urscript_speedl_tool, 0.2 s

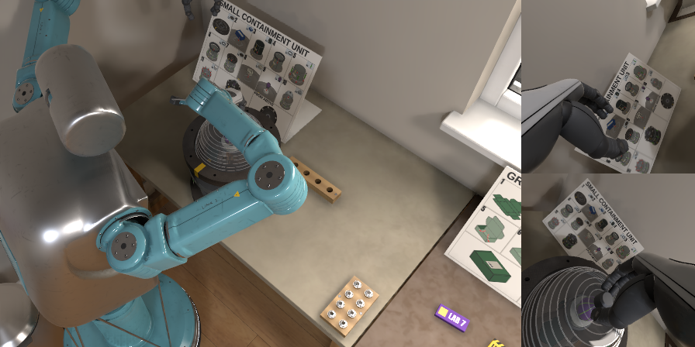R -78 1019 873, 1 100 0, 47 0 88, 33, tips 15 23 124, 21 71 125, 3 71 126. L -157 928 1186, 0 100 0, -94 0 -33, 49, tips 16 -15 124, 21 -79 125, 4 -79 125. Base. Camera 2050, 0 82 57, 100 0 0

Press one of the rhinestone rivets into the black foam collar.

speedl(in_tool([0.000, 0.000, -0.035, 0.00, 0.00, 0.00]), a=5) # right
rq_move(164) # right
set_thumb([0.000, 0.000, 0.000]) # right
set_index([0.000, 0.000, 0.000]) # right
set_middle([0.005, -0.002, -0.005]) # right
speedl(in_tool([0.000, 0.000, 0.000, 0.00, 0.00, 0.00]), a=5) # left
rq_move(124) # left
set_thumb([0.000, 0.000, 0.000]) # left
set_index([0.000, 0.000, 0.000]) # left
set_middle([0.000, 0.000, 0.000]) # left
set_base([0.000, 0.000, 0.00])
